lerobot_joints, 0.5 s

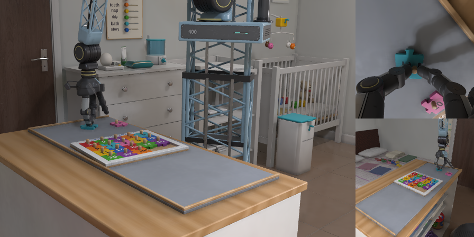R joints 36 60 -18 115 69 17 59, 398 -427 42, 0 1 -100, -99 -14 0, 8, tips 0 -17 176, 30 124 157, 0 14 178, -30 120 161. Torso joints 766. Base. Camera 1973 451 480, -93 -29 -24, -30 95 1
{"j1.pos": 36.4, "j2.pos": 60.4, "j3.pos": -17.5, "j4.pos": 114.7, "j5.pos": 68.5, "j6.pos": 16.6, "j7.pos": 59.1, "grip.pos": 5, "thumb_x.pos": 0.0, "thumb_y.pos": -17.0, "thumb_z.pos": 176.1, "index_x.pos": 30.3, "index_y.pos": 123.6, "index_z.pos": 157.5, "middle_x.pos": 0.0, "middle_y.pos": 14.0, "middle_z.pos": 178.2, "ring_x.pos": -30.3, "ring_y.pos": 119.7, "ring_z.pos": 161.4, "t1.pos": 766.4, "forward.pos": 0.0, "left.pos": 0.0, "turn_left.pos": 0.0}

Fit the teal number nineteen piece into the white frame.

{"j1.pos": 31.7, "j2.pos": 55.8, "j3.pos": -20.4, "j4.pos": 118.1, "j5.pos": 65.3, "j6.pos": 18.8, "j7.pos": 61.9, "grip.pos": 0, "thumb_x.pos": 0.0, "thumb_y.pos": -8.7, "thumb_z.pos": 172.7, "index_x.pos": 30.3, "index_y.pos": 108.5, "index_z.pos": 168.0, "middle_x.pos": 0.0, "middle_y.pos": 1.6, "middle_z.pos": 172.6, "ring_x.pos": -30.3, "ring_y.pos": 109.8, "ring_z.pos": 169.2, "t1.pos": 766.4, "forward.pos": 0.1, "left.pos": 0.0, "turn_left.pos": 0.0}
